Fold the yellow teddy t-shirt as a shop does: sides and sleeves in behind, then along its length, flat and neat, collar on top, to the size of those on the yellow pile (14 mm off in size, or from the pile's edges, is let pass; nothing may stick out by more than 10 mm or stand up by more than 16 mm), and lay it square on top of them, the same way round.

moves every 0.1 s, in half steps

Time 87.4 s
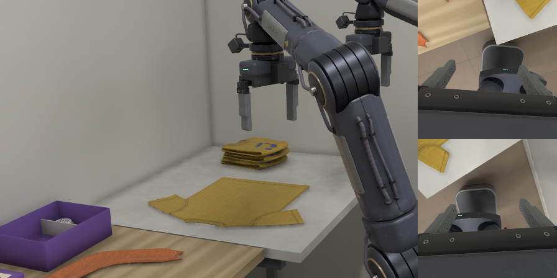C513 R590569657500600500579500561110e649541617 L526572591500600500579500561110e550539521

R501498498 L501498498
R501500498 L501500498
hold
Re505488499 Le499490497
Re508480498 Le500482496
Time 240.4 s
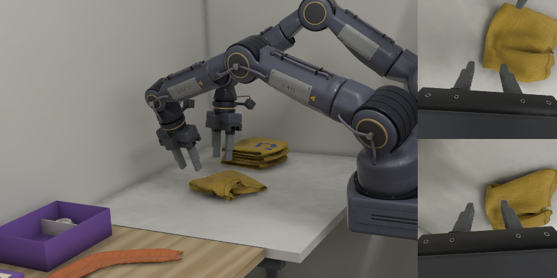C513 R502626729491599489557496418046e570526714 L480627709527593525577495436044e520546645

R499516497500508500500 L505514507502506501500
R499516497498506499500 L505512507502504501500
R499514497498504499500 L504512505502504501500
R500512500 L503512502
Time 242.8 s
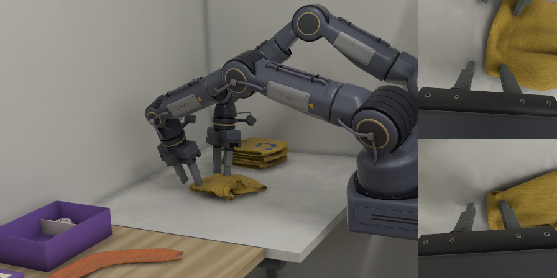C513 R501638728491599488553495415043e566532714 L481638711528592526574496433044e519554647

L503502499
hold
hold
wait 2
R503500499 L503500499
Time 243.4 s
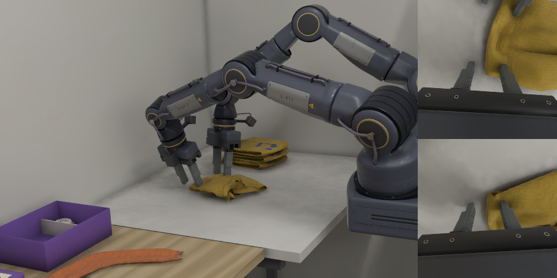C513 R501638728491599488553495415043e566533714 L481638711528592526574496433044e519554647

R503504499 L503502499
R501506498 L503504499
R501506498 L503504499
R501504498 L503504499
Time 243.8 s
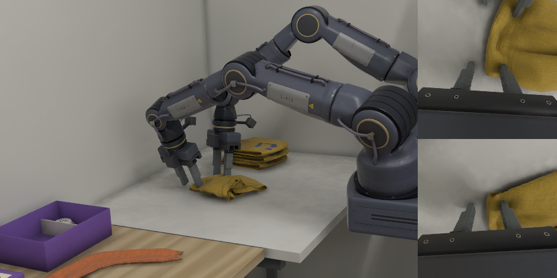C513 R501639728491599488553495415043e565533714 L481639711528592526574496433044e519555647

R501504498
L503502499
R501502498 L504502500
R501502498 L504502500
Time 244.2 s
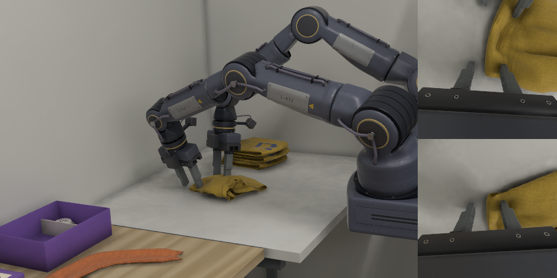C513 R501640728491599488553495415043e565534714 L481639711528592526574496433044e519555647

R501504498 L504502500
L503504499
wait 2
R500502500502500501496 L503502499500500500495
L503504499
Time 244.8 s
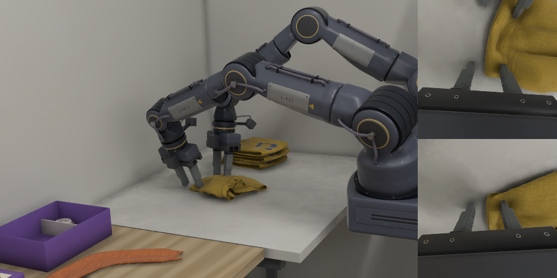C513 R501640728491599488553495415043e565534714 L481639711528592526574496433044e519555647

R501504498
L504504500
R503504499500500500495 L503504502500498500495
L503504499
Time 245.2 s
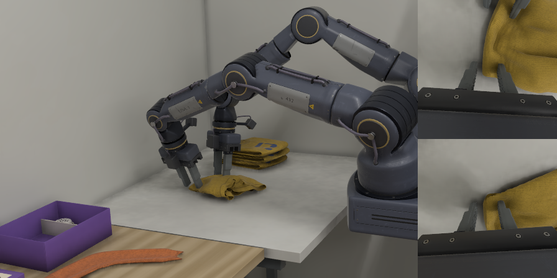C513 R501640728491599488553495415035e565534714 L481639711528592526574496433035e519556648

R504502498502500501494 L504504498501500503495
R505502496 L506504497
R505504496502500501495 L506504497502500501495
R505504496 L507504495500500500500
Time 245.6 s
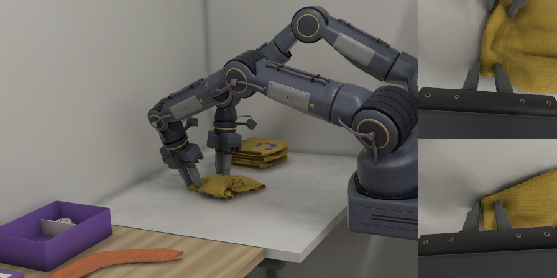C513 R501640727491599488553495415024e565533714 L482639711528592526574496433025e519554647

R505504496500500500494 L506506494500500500493
R506504494 L507506495
R505504496500500500495 L506504494500500500495
R506504494 L507504495
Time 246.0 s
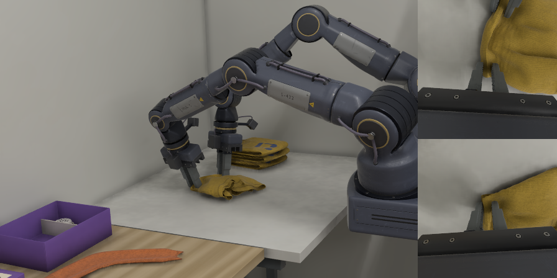C513 R502640726491599488553495415014e565533714 L483639710528592526574496433014e519553646

R505504496500500500495 L507506495500500500495
R506504494 L507506495
R506504494500500500497 L508506493500500500497
R507504492 L508506493
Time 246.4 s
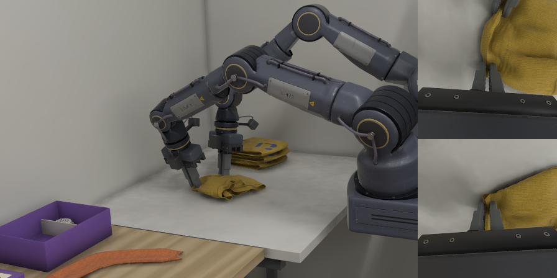C513 R502640726491599488553495415008e566532713 L483639710528592526575496433005e519551646

L508506493
R506504494
R506504494 L507504495
hold
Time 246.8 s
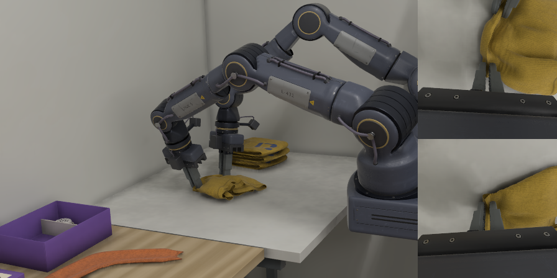C513 R503640725490599488553495415008e566532713 L484639709528592526575497433005e519550645

L505506496
hold
hold
L504506498
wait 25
R504500498 L505504496497502501500
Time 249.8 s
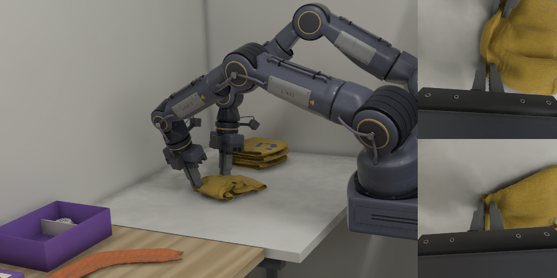C513 R503640725490599488553495415008e566531713 L484639709528592526574497433005e519550645

R506498497503498499500 L506500494
R507494495503496499500 L508496493
R507492495502496501500 L509494492
R509488496502494501500 L509490492501502503495
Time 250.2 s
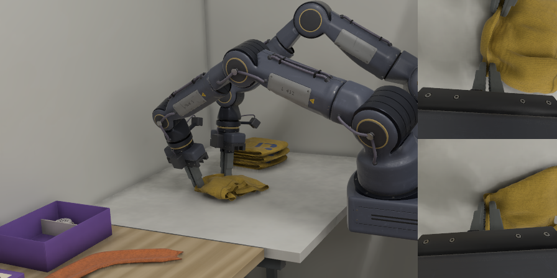C513 R504639724491599489555496416007e567530712 L485639708528593525574496433005e519548645

R510486494502494501500 L508486493
R510480494502494501500 L509482492
R508478493502494504500 L510480490502502501500
R511478493503494502500 L510476490
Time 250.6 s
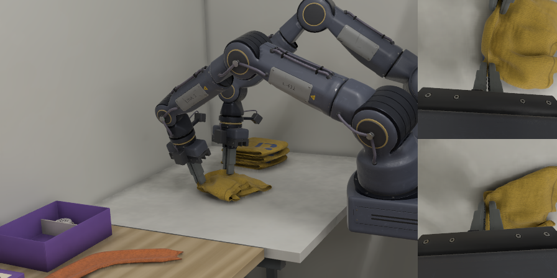C513 R506635723490599490558498419006e569526711 L487635706527593526573498432003e520543643

R513476494503494502500 L513476489
R513472494503492502500 L515474490501500503500
R514470492502492504500 L516470488502502504500
R516466488503490502500 L517464487
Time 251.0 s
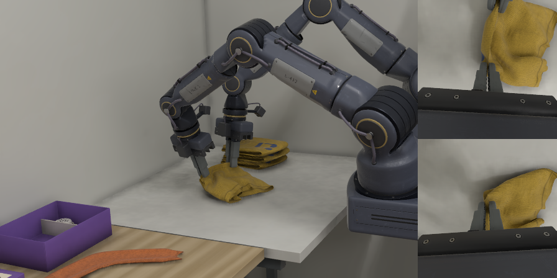C513 R508629721488599492563501422006e572521710 L490629704525593527572500431003e522536640

R518462489503490502500 L519464483503500502500
R519458488503490502500 L520458481502500504500
R521454487504490505500 L523454481504500505500
R522452485504490505500 L524450482504500505500
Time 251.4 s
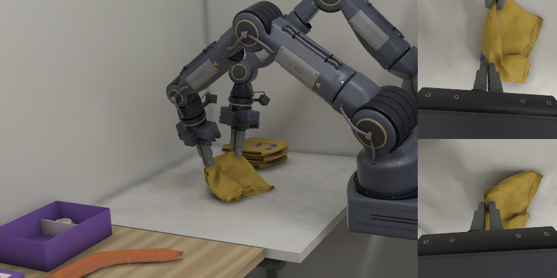C513 R512620719486599494568505427006e579514707 L494621700523593529573504431003e526527635

R520450486504490505500 L524450482504500505500
R517448487505490503500 L522448482504500505500
R516452488503494502500 L517452487504500505500
R513452489502496504500 L513452489504500505500
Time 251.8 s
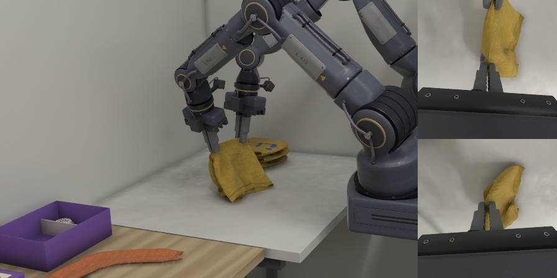C513 R515610716485599496572508431006e586507705 L497611697520593532572508432003e530517628

R513454494504496505500 L512454491
R510454494 L511454493503500502500
R510458494503498502500 L511458493505500503500e522476485
R507458495502498504500 L508458493504498505500e522476485
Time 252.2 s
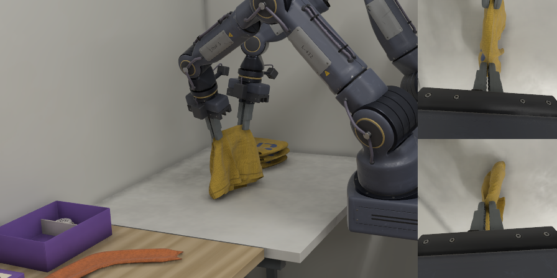C513 R517601715482598498573512433006e593502703 L499602696518592535572512432003e535511624

R507462495502498504500 L507460495502498504500e520480486
R506462497502500504500 L507462495502498504500
R505464496502500504500 L507466495
R505468496503500502500 L505468496502500504500
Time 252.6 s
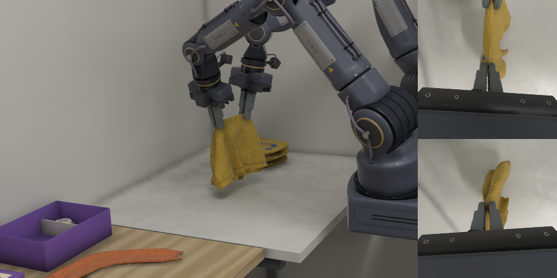C513 R518594714479598500573515434006e598499702 L501594695515592536573514433003e539507621

R504470498503500502500 L504470498502498504500
R504472498502500504500 L504472498
R503476499 L504476498502498501500
R503486499 L503486499502500501500
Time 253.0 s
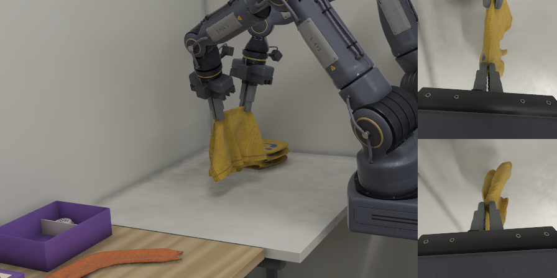C513 R518589714478597501573517434006e601498701 L501589694513592538573517434003e541505618

L502494501
hold
hold
hold
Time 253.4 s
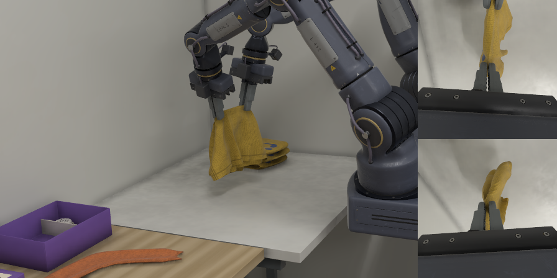C513 R518588714478598501573517434006e601498701 L501589695513592538573517434003e541505618

hold
hold
hold
hold
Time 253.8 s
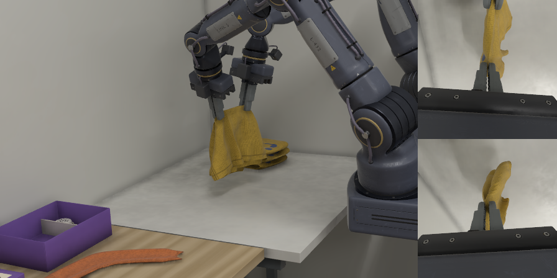C513 R518589714478598501573517434006e601498701 L501589695513592538573517434003e541505618

hold
hold
hold
hold
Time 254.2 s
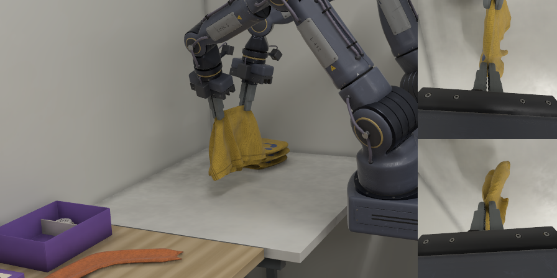C513 R518589714478598501573517434006e601498701 L501589695513592538573517434003e541505618

hold
hold
hold
hold
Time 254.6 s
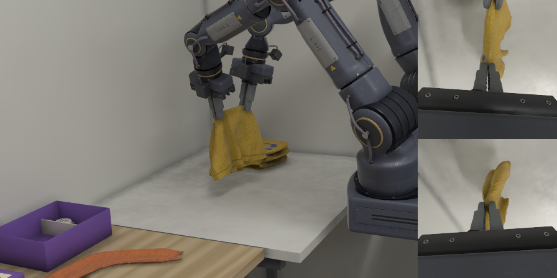C513 R518589714478598501573517434006e601498701 L501589695513592538573517434003e541505618

hold
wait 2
R504500498500498500500 L505498496
R508500493499498497500 L508496493
R513500489498498496500 L513496489498500496500
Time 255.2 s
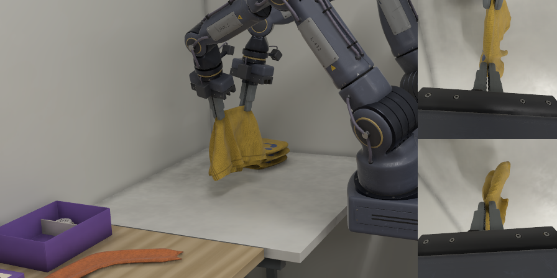C513 R519589714479598501574517434006e602498701 L501589694513592538573517434003e542505617

R514498487496500495500 L517498487496500495500
R518498485494500494500 L516498484495500493500
R520498481492500493500 L519498483493500492500
R524498479492500491500 L523498481493500492500
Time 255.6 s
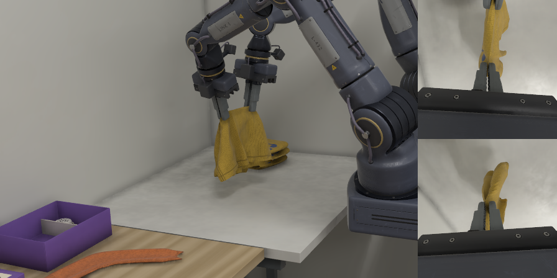C513 R522589710483598497574511434006e603497702 L505589691518592534574510434003e542504617

R525498477492500491500 L526498478492500491500
R528498475492500491500 L529498473490500490500
R531500474491500488500 L530500471490500490500
R532500472489500487500 L530500471490500490500
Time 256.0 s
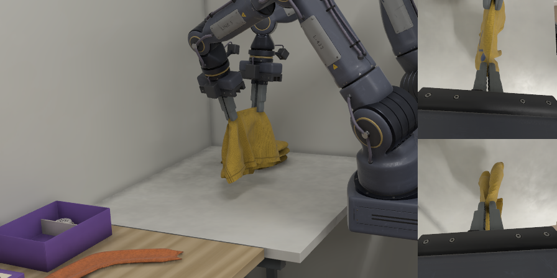C513 R527589705490599490575501434006e604497702 L510589686524593528574501433003e543503615

R533500471489500487500 L533498471489500487500
R534498469489500487500 L536498470487500486500
R536498465487500486500 L537498468487500486500
R539498465486500485500 L539500465487500486500
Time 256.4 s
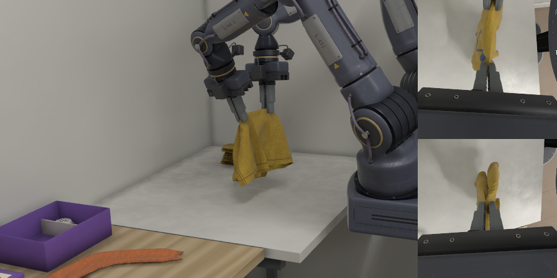C513 R534589699500598482574488434006e605497702 L517589680533592521574488434003e544502613

R538500466487500486500 L537500464487500486500
R538500466487500486500 L538498466486500485500
R539498465486500485500 L538500466486500485500
R540500467486500485500 L538500466487500486500
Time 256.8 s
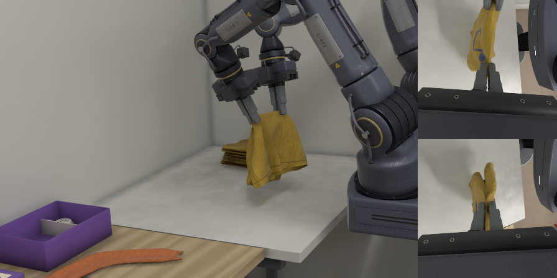C513 R542589692510596473572474436006e605496703 L525589672543590512572474436003e545501612

R537500468487500486500 L538500466487502486500e506498501
R538502466487500486500 L538500466487502486500e505498503
R537502468489500487500 L537502468487500486500
R536502470489500487500 L534502469487498486500
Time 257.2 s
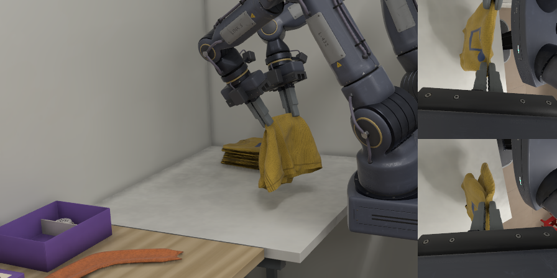C513 R549589685519591464569461439006e606496703 L532589666551586504569462438003e546501611

R533502471489500487500 L533502471489500487500
R529502473490500490500 L531500474491500488500
R527502477490500490500 L530500476491500488500
R526500478490500490500 L526502478492500491500
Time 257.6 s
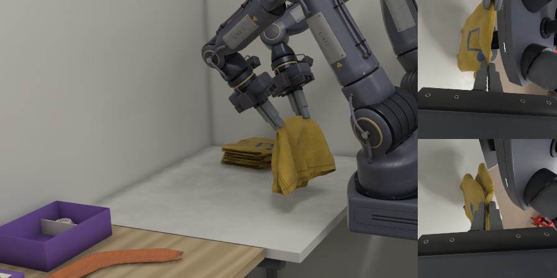C513 R555590679527587458565451442006e605497704 L538590660559581498565451442003e546500610

R524500479492500491500 L524502479492500491500
R522500482494500494500 L520500481492500493500
R518502485494500494500 L518500485494500494500
R513500489496500495500 L514500487496502495500
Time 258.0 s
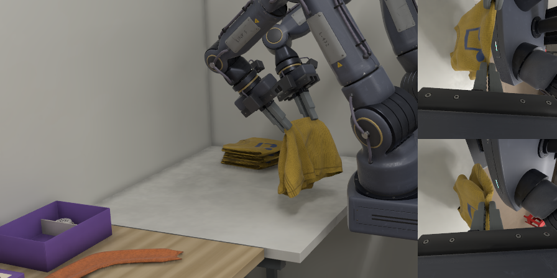C513 R559590676531583453562445444006e605497704 L542590656563577494562445445003e547500610

R512500491498500496500 L510500490
L507500495499500497500
R504500498498500499500
L503500499498500499500
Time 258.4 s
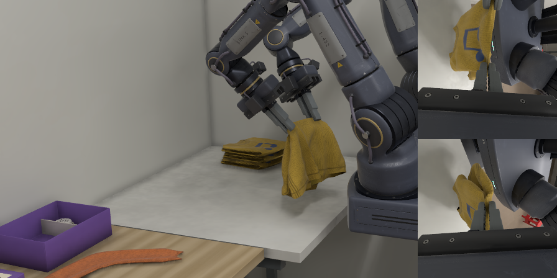C513 R561591674533581452561443445006e605497704 L543590655565576493561443445003e546500610

hold
R503498499
hold
hold
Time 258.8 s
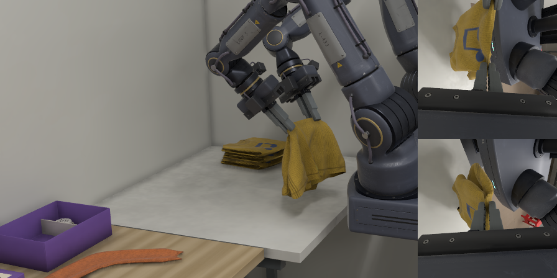C513 R560591674533581452561443445006e605497704 L543591655565576492561443445003e546501610

hold
hold
hold
hold
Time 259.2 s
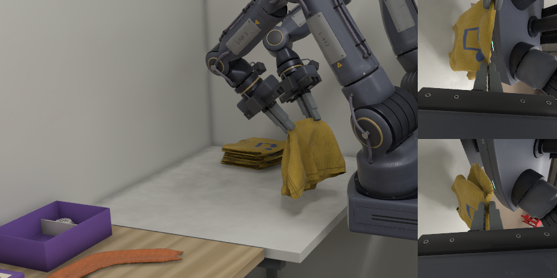C513 R561591674533581452561443445006e605497704 L543591655565576492561443445003e546501610

hold
hold
hold
hold
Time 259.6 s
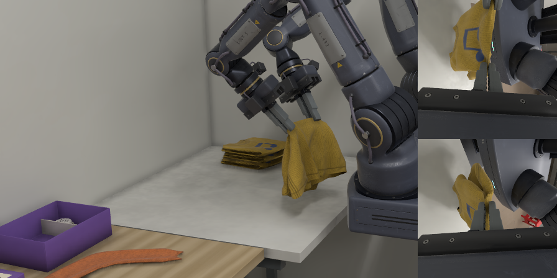C513 R560591674533581452561443445006e605497704 L543591655565576492561443445003e546501610

hold
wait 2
R507500495 L505500496
R514502492 L511502493
R519504488 L517504487
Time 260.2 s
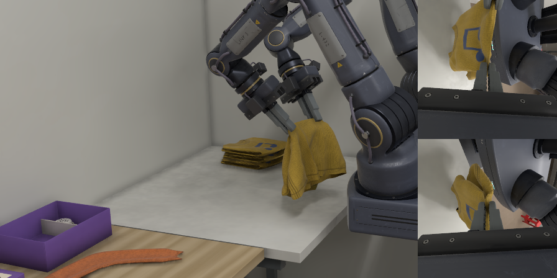C513 R562591674533581452561443445006e605497704 L544591654565576492561443445003e547500610

R518506485 L518506485
R518508485 L518508485499500502500
R517508487 L517510487
R516510488 L516510488
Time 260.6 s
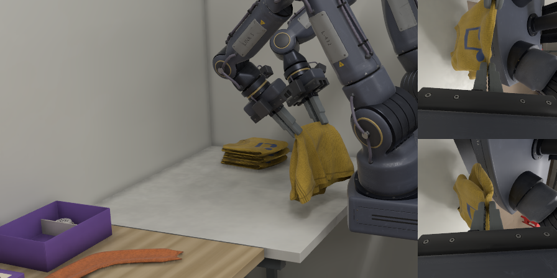C513 R565593671533581452561443445006e607496704 L548593651564576492561443445003e548499608

R515512490 L513510489
R512514491 L512512491
R509514492 L511514493
R508514493 L508516493
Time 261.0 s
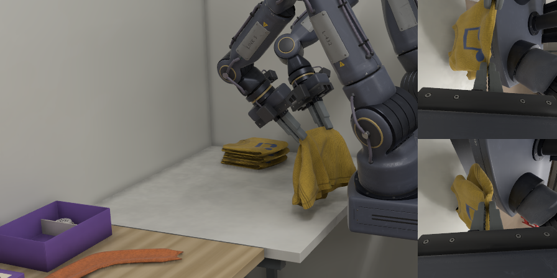C513 R567596669533581452561443445006e606496703 L550596649564576492561443445003e548499607

R505516496 L505516496
R498516503 L498518503
R492516509 L491518508
R484518516 L484516516
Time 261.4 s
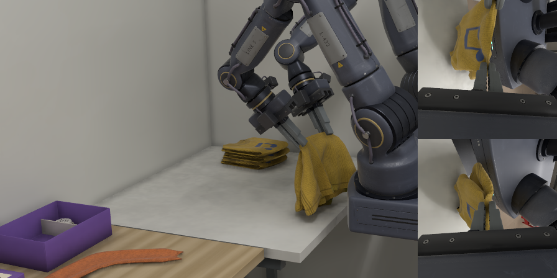C513 R567599669533581452561443446006e604497703 L549599650564576492561443445003e546501609

R479518520 L479516520
R475518523 L475518523e480516535
R474518524 L474520524
R472520525 L473518526
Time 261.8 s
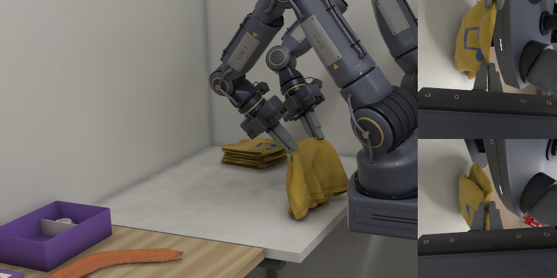C513 R562603674533581452561443446006e598500704 L544603655564576492561443445003e542504616

R471520527 L472518525
R474518524 L473518523
R475518523 L475518523
R476516521 L476518521
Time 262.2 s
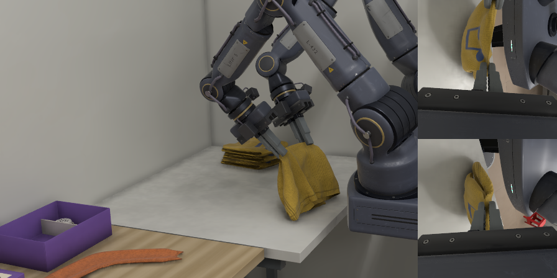C513 R556607679533581452561443446006e591504705 L538607660564576492561443445003e537509621

R479516520 L477516519
R480514519 L480516519
R484514516 L484514516
R485512514 L488512514
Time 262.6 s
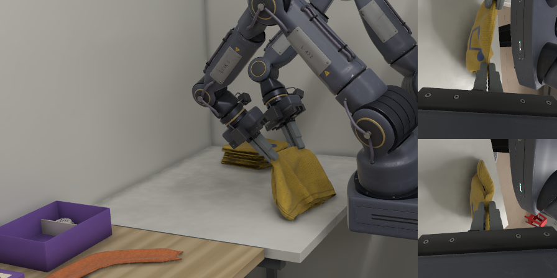C513 R551611683533581452561443446006e587507707 L533611664564576492561443445003e534513625

R490510510 L490508510
R494504506 L494504506
hold
hold
hold
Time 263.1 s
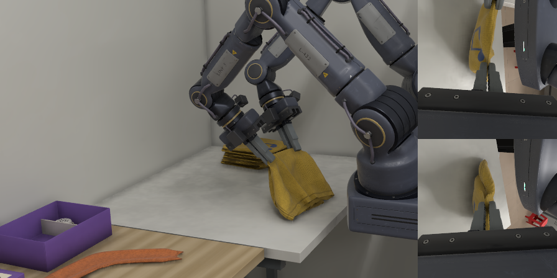C513 R549612685533581452561443445006e585508707 L532612666564576492561443445003e533514627

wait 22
R500500500 L500500500
R495506504502500501500 L495504504
R490512510 L490510510501500498500
R485516514502500501500 L485516514503500499500
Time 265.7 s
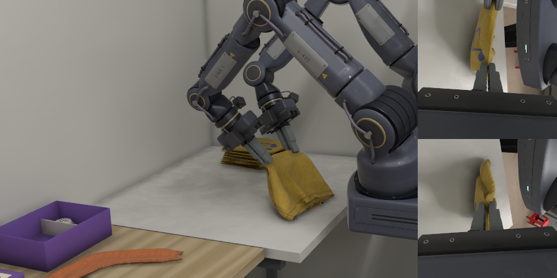C513 R548614686533582452561443445006e583510707 L530614667565576492561443445003e531516628

R483520518502500501500 L481520517
R479524520503500502500 L480524519502498504500
R475528523502500504500 L478528522
R475532523502500504500 L475532523502500504500
